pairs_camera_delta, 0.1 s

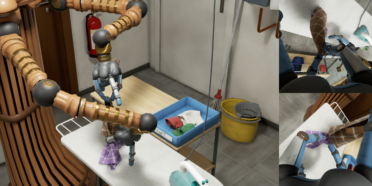R -114 198 1791, -52 27 81, 72 -37 58, 32, tips 0 -26 179, 146 0 157, 0 26 178, -146 0 157. L -133 25 1797, 12 95 28, 93 -20 30, 0, tips 0 6 176, 139 0 161, 1 -12 178, -140 0 160. Base. Camera 2124, -2 -86 -52

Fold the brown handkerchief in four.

R: position x=-10 y=-3 z=+13 grip=+1 thumb thumb_x=+0 thumb_y=+0 thumb_z=+0 index index_x=+0 index_y=+0 index_z=+0 middle middle_x=+0 middle_y=+0 middle_z=+0 ring ring_x=+0 ring_y=+0 ring_z=+0 | L: position x=+0 y=+0 z=+0 thumb thumb_x=+0 thumb_y=-4 thumb_z=-3 index index_x=+1 index_y=+0 index_z=-1 middle middle_x=+0 middle_y=+11 middle_z=-7 ring ring_x=-1 ring_y=-1 ring_z=-1 | base forward=+0 left=+0 turn_left=+0.0
